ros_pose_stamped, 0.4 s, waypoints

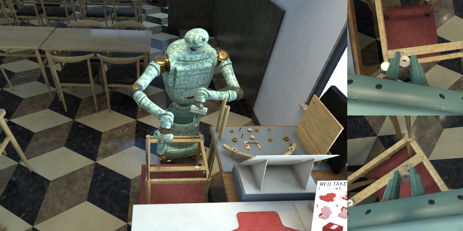R 646 -379 839, 40 -30 -87, -58 -82 1, 21. L 470 -76 848, 42 -28 -86, -55 -84 0, 20. Base. Camera 1609 -645 1976, -72 25 -65, 29 96 5
right_pose: {position: {x: 0.6456, y: -0.3792, z: 0.8387}, orientation: {x: 0.921, y: -0.292, z: 0.246, w: 0.082}}
right_gripper: {position: 0.0206}
left_pose: {position: {x: 0.4701, y: -0.0764, z: 0.8482}, orientation: {x: 0.925, y: -0.277, z: 0.251, w: 0.074}}
left_gripper: {position: 0.0203}
base: {forward: 0.0000, left: 0.0000, turn_left: 0.000}

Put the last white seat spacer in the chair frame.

right_pose: {position: {x: 0.6506, y: -0.3859, z: 0.7723}, orientation: {x: 0.929, y: -0.260, z: 0.252, w: 0.073}}
right_gripper: {position: 0.0004}
left_pose: {position: {x: 0.4695, y: -0.0799, z: 0.7745}, orientation: {x: 0.923, y: -0.281, z: 0.251, w: 0.075}}
left_gripper: {position: 0.0001}
base: {forward: -0.0001, left: -0.0002, turn_left: 0.000}
